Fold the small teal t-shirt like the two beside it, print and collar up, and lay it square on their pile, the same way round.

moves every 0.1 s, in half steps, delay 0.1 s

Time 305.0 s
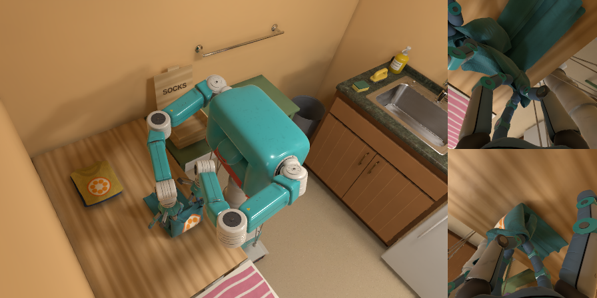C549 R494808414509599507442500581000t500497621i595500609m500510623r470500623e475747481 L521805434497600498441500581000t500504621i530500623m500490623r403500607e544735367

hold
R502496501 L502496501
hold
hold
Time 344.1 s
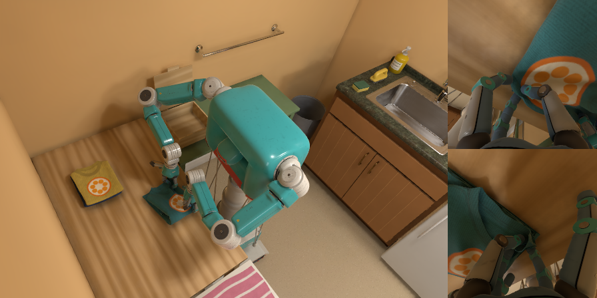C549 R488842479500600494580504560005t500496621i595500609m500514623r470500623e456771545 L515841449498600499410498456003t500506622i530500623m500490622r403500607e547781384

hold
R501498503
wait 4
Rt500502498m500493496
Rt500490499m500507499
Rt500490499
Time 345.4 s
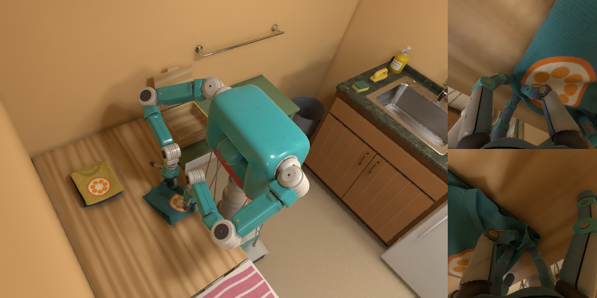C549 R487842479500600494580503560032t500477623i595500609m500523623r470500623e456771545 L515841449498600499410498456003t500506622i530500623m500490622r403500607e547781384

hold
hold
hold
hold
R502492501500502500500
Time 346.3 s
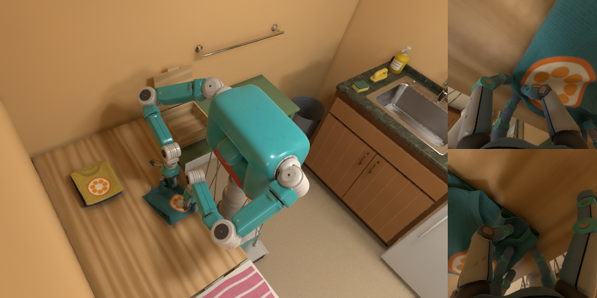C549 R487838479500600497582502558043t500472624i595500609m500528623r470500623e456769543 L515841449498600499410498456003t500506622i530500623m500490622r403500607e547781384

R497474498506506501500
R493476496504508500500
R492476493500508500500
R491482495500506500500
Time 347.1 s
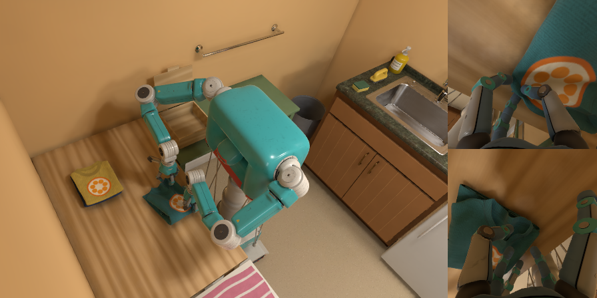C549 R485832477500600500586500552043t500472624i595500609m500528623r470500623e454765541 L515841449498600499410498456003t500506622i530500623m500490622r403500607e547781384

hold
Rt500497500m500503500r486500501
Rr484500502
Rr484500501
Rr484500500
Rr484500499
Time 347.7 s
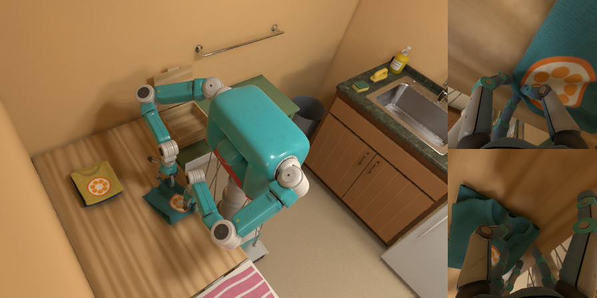C549 R485832477500600500586500552049t500469624i595500609m500531623r455500625e454765541 L515841449498600499410498456003t500506622i530500623m500490622r403500607e547781384

Rr484500498
Rr484500497
Rr484500496
Rr484500495
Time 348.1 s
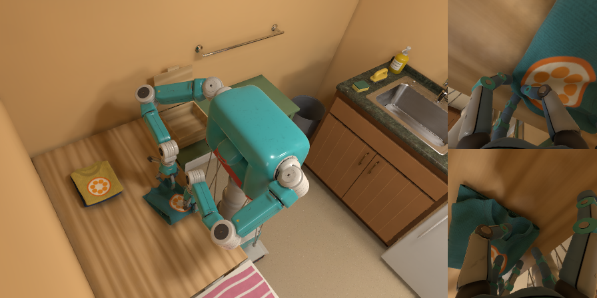C549 R485832477500600500586500552049t500469624i595500609m500531623r436500623e454765541 L515841449498600499410498456003t500506622i530500623m500490622r403500607e547781384

Rr484500494
Rr485500493
Rr487500493
Rr489500494
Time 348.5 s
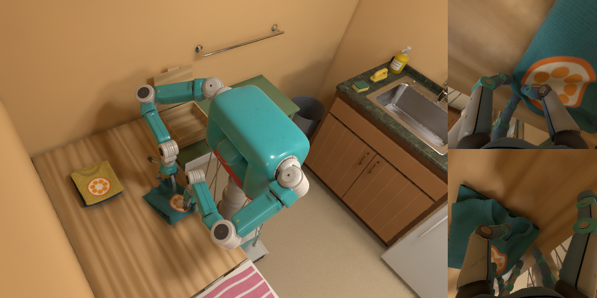C549 R485832477500600500586500552049t500469624i595500609m500531623r418500617e454765541 L515841449498600499410498456003t500506622i530500623m500490622r403500607e547781384

R501502498
R499506497500498500500r494500497
R499512497501496498500r494500496
R498516496501494498500r494500496
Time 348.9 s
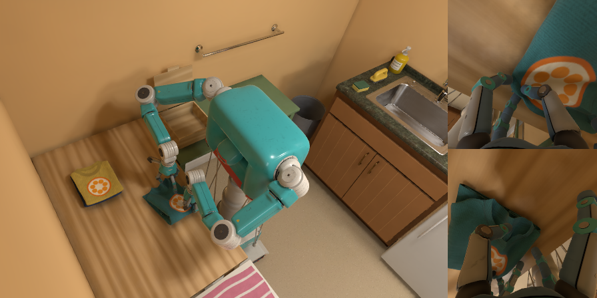C549 R484833477500600500585500552049t500469624i595500609m500531623r408500611e454766541 L515841449498600499410498456003t500506622i530500623m500490622r403500607e547781384

R498518496501494498500
R499518497501496498500
R501518498
R501520498500498500500
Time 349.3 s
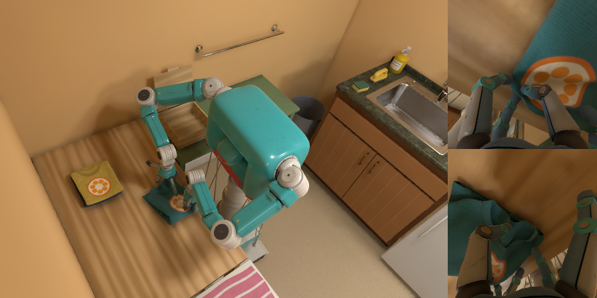C549 R484838476502600501583498555049t500469624i595500609m500531623r403500608e455768540 L515841449498600499410498456003t500506622i530500623m500490622r403500607e547781384

R502520501
R501518503
R500512500
R501508498
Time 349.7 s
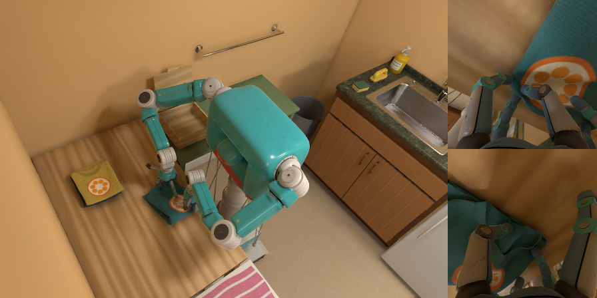C549 R484842476502600501583498556049t500469624i595500609m500531623r403500608e456770540 L515841449498600499410498456003t500506622i530500623m500490622r403500607e547781384

hold
hold
Rt500509500m500491501
hold
Rm500491500
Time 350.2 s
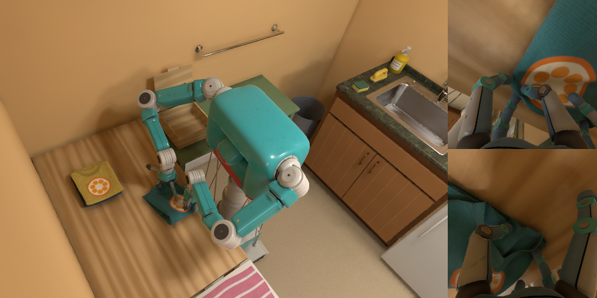C549 R484843476502600501583498556043t500473624i595500609m500529623r403500608e456770539 L515841449498600499410498456003t500506622i530500623m500490622r403500607e547781384

hold
hold
hold
R501502503
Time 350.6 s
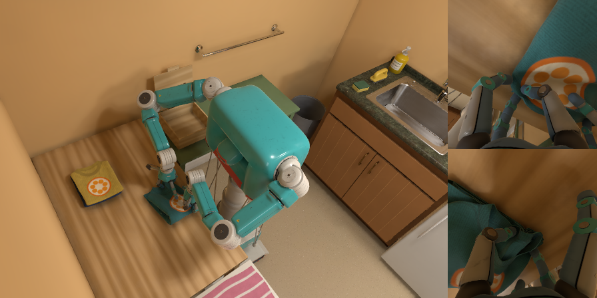C549 R484843476502600501583498556032t500477624i595500609m500523623r403500608e456771539 L515841449498600499410498456003t500506622i530500623m500490622r403500607e547781384

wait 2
R499502502t500509500m500493501
hold
Rm500492500
Rm500493499
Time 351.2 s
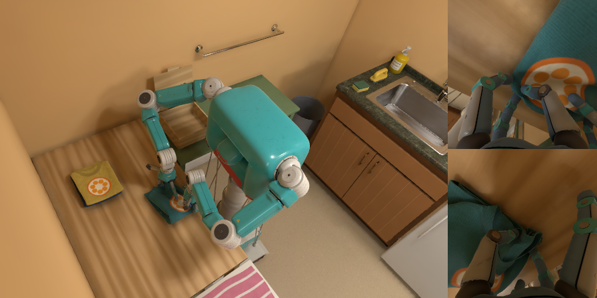C549 R484843476502600501583498556021t500485624i595500609m500519624r403500608e456770540 L515841449498600499410498456003t500506622i530500623m500490622r403500607e547781384

hold
hold
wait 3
Rt500518492m500488495
Rm500487494
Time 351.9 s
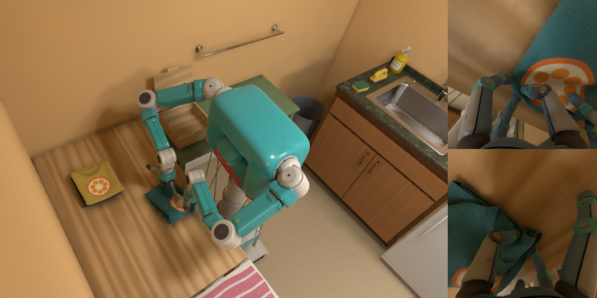C549 R484843476502600501583498556017t500485624i595500609m500516623r403500608e456771540 L515841449498600499410498456003t500506622i530500623m500490622r403500607e547781384

hold
Rm500488495
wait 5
R499498502 L500494500
R499494502499502502500 L498488499
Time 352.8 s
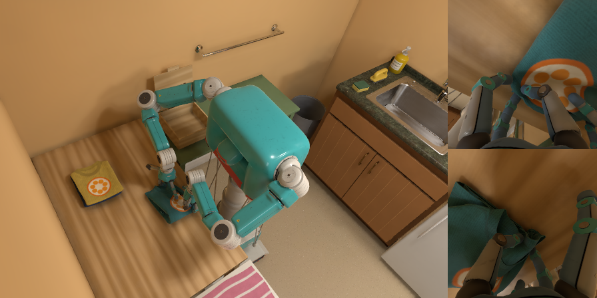C549 R484843476502600501583498556008t500493622i595500609m500515623r403500608e456770540 L515841449498600499410498456003t500506622i530500623m500490622r403500607e547781384

R500488500498502503500 L495482497499500502500
R500480500498502503500m500487494 L494476494498500503500
R498474499498502503500 L491470492498498503500
R497472498498502503500 L489466491498498503500
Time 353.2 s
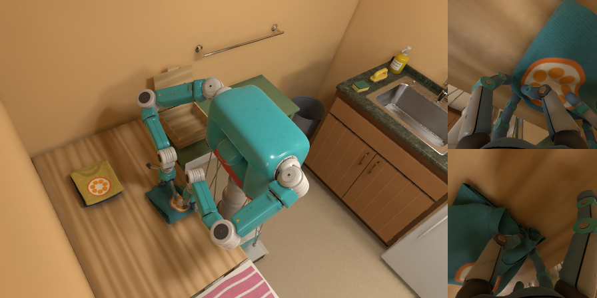C549 R484840476500600500584500555007t500494621i595500609m500515623r403500608e455769540 L513837448497600498410496456003t500506622i530500623m500490622r403500607e546779383

R495474497498502503500m500487494 L489466491498498503500
R493474496498502503500 L487466490498498503500
R493472496498500503500 L485468489496498502500
R493472496498500503500 L485468489
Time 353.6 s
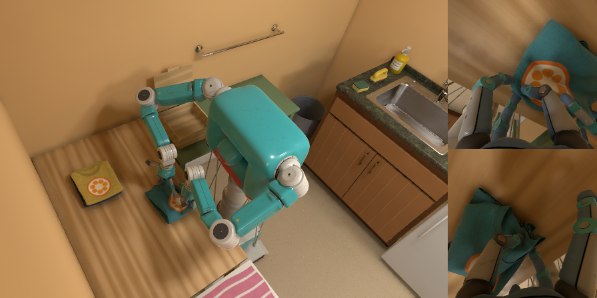C549 R482835475497600498584503554007t500494621i595500609m500515623r403500608e454766540 L510830445494600496411493455003t500506622i530500623m500490622r403500607e544774382

R492474493498502503500 L484468488499498502500
R489476491 L484470488498498503500
R489478491497500501500 L485474489498500503500
R490480494496500502500m500487494e496482500 L487476490498500503500
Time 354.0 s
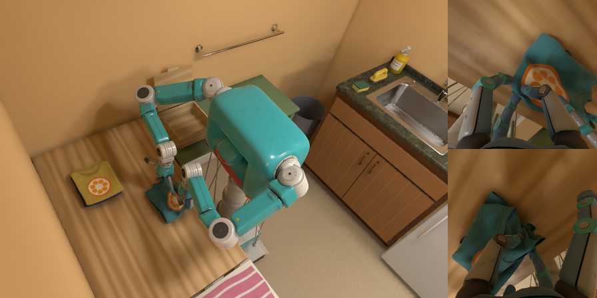C549 R480829473496600497585505553007t500494621i595500609m500515623r403500608e453763540 L506824443493600495412491454003t500506622i530500623m500490622r403500607e543771380

R493486496 L489482491
R497490498 L492488493
R498494499
hold
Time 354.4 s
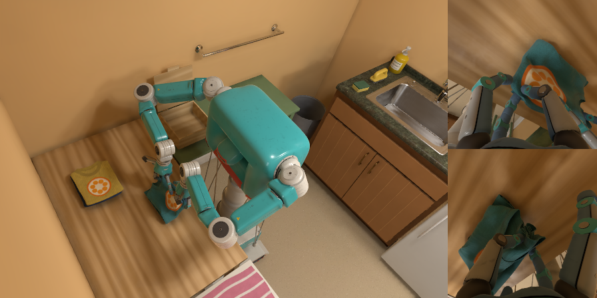C549 R478827472495600496585507553007t500494621i595500609m500514623r403500608e453761540 L504821441492599494412490454003t500506622i530500623m500490622r403500607e542769380

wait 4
L502496501
hold
R500496500 L500494500
R497492498499502502500 L497492498
R492486498 L491486495499502502500
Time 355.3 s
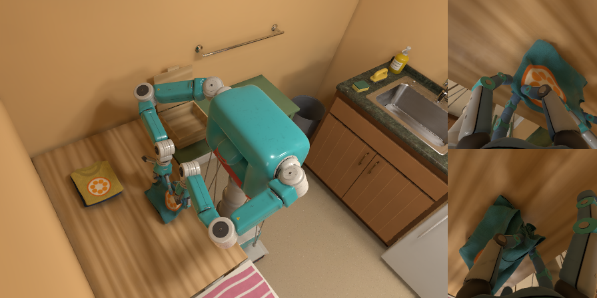C549 R478827472495600496585507553007t500494621i595500609m500514623r403500608e453761539 L504820441491599494412490454003t500506622i530500623m500490622r403500607e542768380

R489480496499502502500 L488480493501504503500
R485476494499502502500 L483476493502504504500m500513493
R481472494499504502500 L479472493502504504500
R478470494499504502500 L477470492501504503500
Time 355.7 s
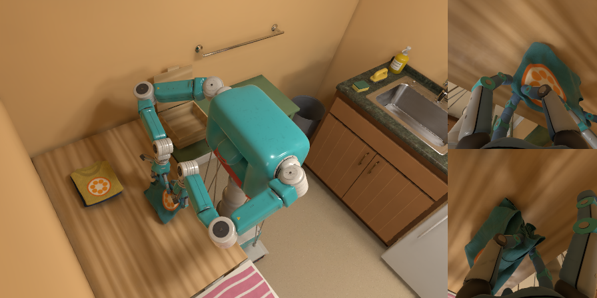C549 R475823470493600495585508551007t500494621i595500609m500514623r403500608e452758540 L500816439489599495411488456003t500506622i530500623m500490622r403500607e542765378

R478470494499504502500 L477468492501506503500
R478470494498504503500 L477468492501506503500
R479470497498504503500 L476468493502504504500
R479470497 L475470495502504504500
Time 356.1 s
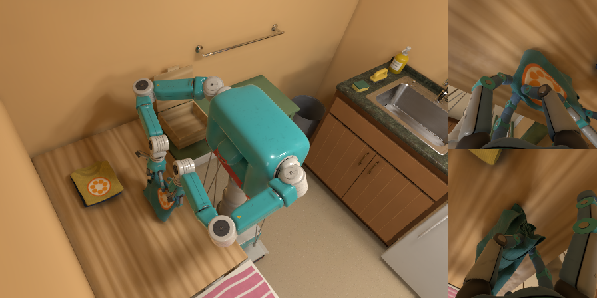C549 R470817469491599494587510548007t500494621i595500609m500514623r403500608e451754540 L495810438487599497410487459003t500506622i530500623m500490622r403500607e540761378

R477470496497502501500 L475470495
R476470498496502502500 L475470495502502504500
R475470500498502503500 L476470498502502504500
R478472499499504502500 L478472499502504504500
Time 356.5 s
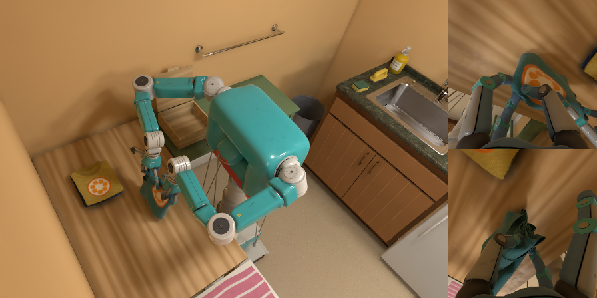C549 R464811468490599492588512547007t500494621i595500609m500514623r403500608e450750542 L489804436485599499409486461003t500506622i530500623m500490622r403500607e539757378

R481478501 L479476500
R487484502499502502500 L485482498501502503500
R490486501 L489484499
R495490502 L496490500
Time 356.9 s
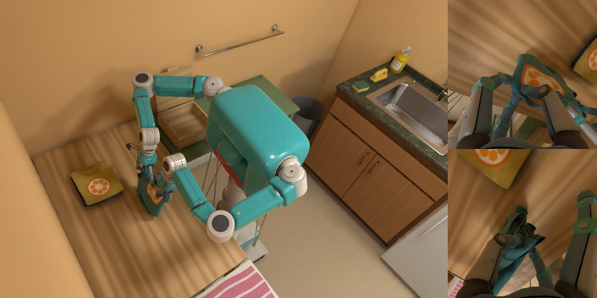C549 R460807468489599492588514545007t500494621i595500609m500514623r403500608e450748543 L485800436483599500409484463003t500506622i530500623m500490622r403500607e538755379

L499494502
hold
hold
hold
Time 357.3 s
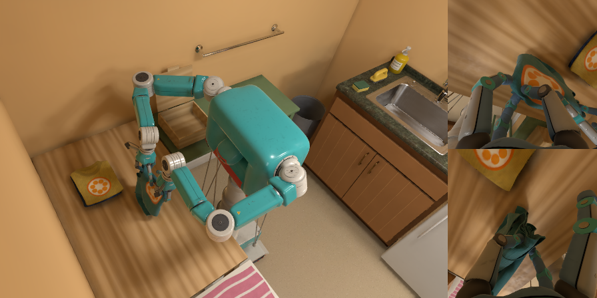C549 R459806468489599492588514545007t500494621i595500609m500514623r403500608e450748543 L484799436483599500409484463003t500506622i530500623m500490622r403500607e538755379

hold
hold
hold
hold
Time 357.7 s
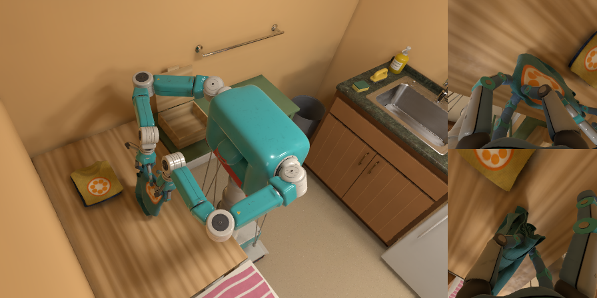C549 R459806468489599492588514545007t500494621i595500609m500514623r403500608e450748543 L484799436483599500409484463003t500506622i530500623m500490622r403500607e538755379

hold
hold
hold
hold
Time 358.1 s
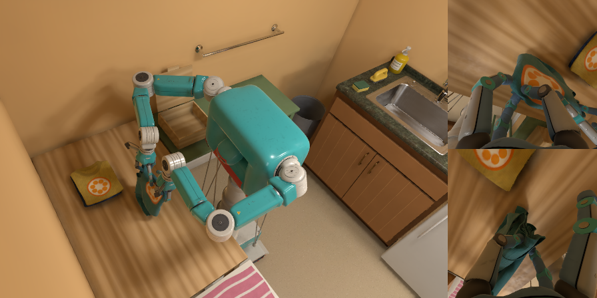C549 R459806468489599492588514545007t500494621i595500609m500514623r403500608e450748543 L484799436483599500409484463003t500506622i530500623m500490622r403500607e538755379

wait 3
R500492500 L500494500
R497488501 L497488501
R492482502 L495480502
R489476503 L493476501
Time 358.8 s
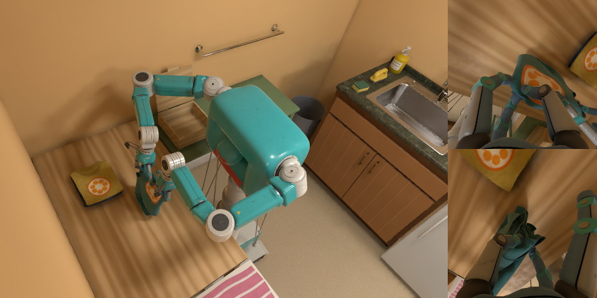C549 R459805468489599492588514545007t500494621i595500609m500514623r403500608e450747543 L483798436483599500409484463003t500506622i530500623m500490622r403500607e537753379

R489474503 L491474500
R489474503 L490474501
R489472503 L490474501
R489472503 L491472500
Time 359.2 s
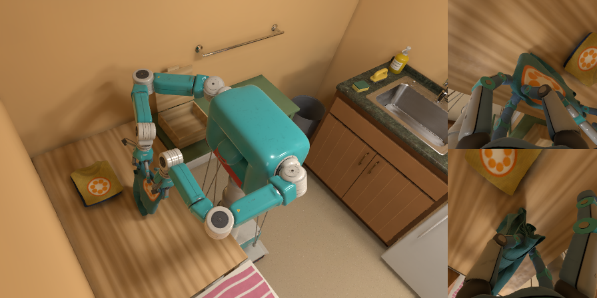C549 R456800468489599492588514545007t500494621i595500609m500514623r403500608e450744544 L481793436483599500409484463003t500506622i530500623m500490622r403500607e536750381

R489474503 L491472500
R489476503 L491476500
R492480502 L493480501
R496486502 L496484500
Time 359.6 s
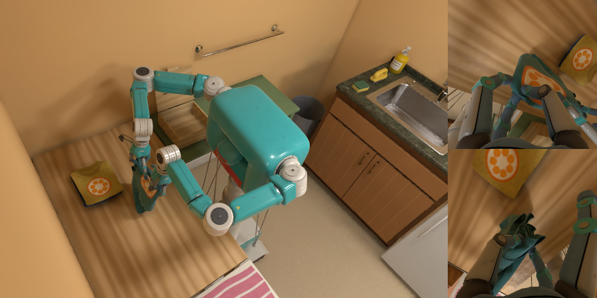C549 R453795469489599492589514544007t500494621i595500609m500514623r403500608e450741545 L478788436483599500409484463003t500506622i530500623m500490622r403500607e535747382

R499492502
hold
hold
hold
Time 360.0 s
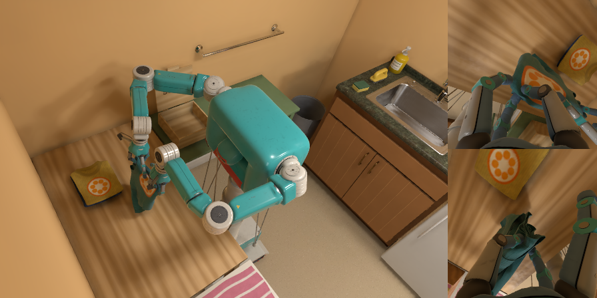C549 R453794469489599492588514545007t500494621i595500609m500514623r403500608e450741545 L478787436483599500409484463003t500506622i530500623m500490622r403500607e535747382

hold
hold
hold
hold
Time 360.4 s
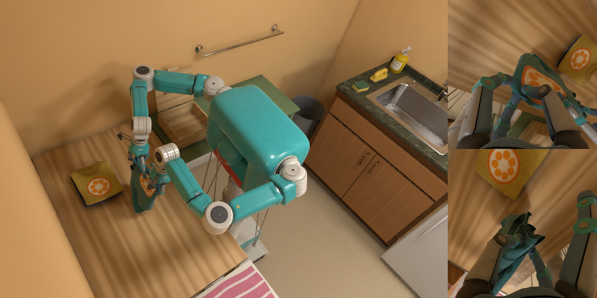C549 R453794469489599492588514545007t500494621i595500609m500514623r403500608e450741545 L478787436483599500409484463003t500506622i530500623m500490622r403500607e535747382

hold
hold
hold
hold
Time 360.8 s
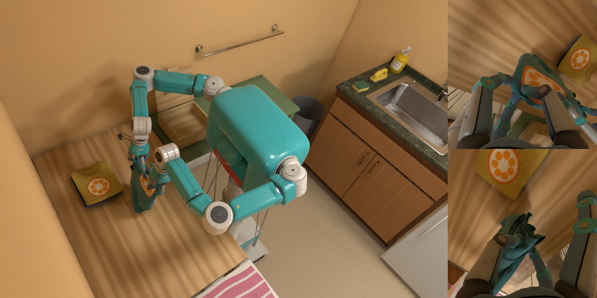C549 R453794469489599492588514545007t500494621i595500609m500514623r403500608e450741545 L478787436483599500409484463003t500507622i530500623m500490622r403500607e535747382

hold
hold
hold
hold
hold
hold
hold
hold
hold
hold
hold
hold
hold
hold
hold
hold
hold
hold
Lm500513493
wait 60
R502492501 L502492501499500502500
R502486501499500502500 L502486501
R501480503 L502480501501500503500
R501476503499500502500 L503474502502500505500
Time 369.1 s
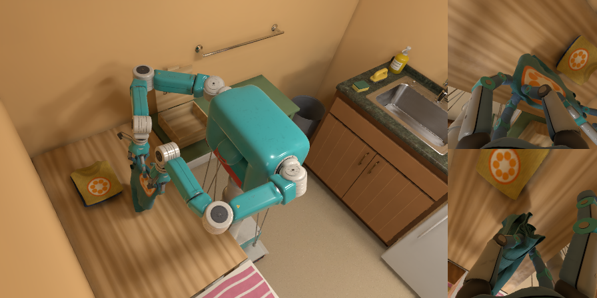C549 R453791469488599491588514544007t500494621i595500609m500514623r403500608e450740545 L478785436482598500409483463003t500507622i530500623m500490622r403500607e535746382

R502470501498500503500 L503470502
R502468501498500503500 L502468501500500504500
R501468503498500503500 L502468501500500504500
R501468503498500503500 L502468501502500505500
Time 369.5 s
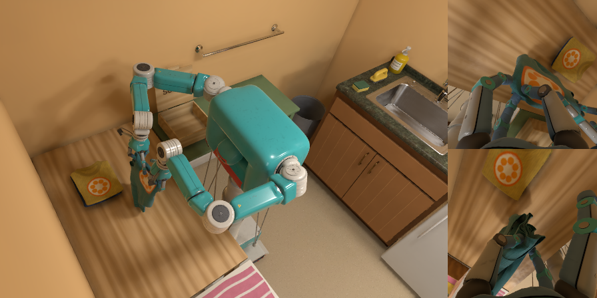C549 R453785469486599490588517544007t500494621i595500609m500514623r403500608e450737546 L478778436478598501409480463003t500507622i530500623m500490622r403500607e535743381

R502468501498500503500 L502466501502500505500
R503468502e501478503 L502466501500500504500e502492497
R503470502499500502500 L501470503500500504500e500492500
R502472501498500503500m500487494 L502474504501500503500
